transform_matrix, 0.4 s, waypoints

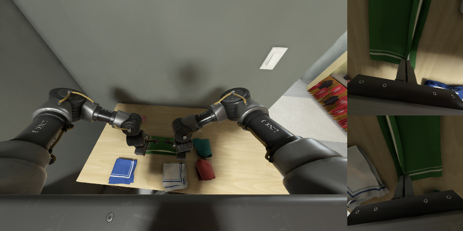R 380 -47 802, 14 -2 -99, 98 -13 14, 2. L 406 173 801, 14 -1 -99, -98 13 -14, 2. Base. Head 0 52. Camera 125 0 1504, 61 0 -79, 0 -100 0
right matrix: 0.130 0.982 0.137 0.380 0.992 -0.129 -0.017 -0.047 0.001 0.139 -0.990 0.802; gripper: 0.002
left matrix: -0.130 -0.981 0.141 0.406 -0.992 0.129 -0.015 0.173 -0.004 -0.142 -0.990 0.801; gripper: 0.002
base: 0.000 0.000 0.000
head: 0.000 0.909

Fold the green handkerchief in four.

right matrix: 0.130 0.982 0.135 0.383 0.992 -0.128 -0.018 -0.042 0.000 0.136 -0.991 0.800; gripper: 0.008
left matrix: -0.130 -0.981 0.141 0.399 -0.992 0.129 -0.014 0.179 -0.004 -0.142 -0.990 0.800; gripper: 0.012
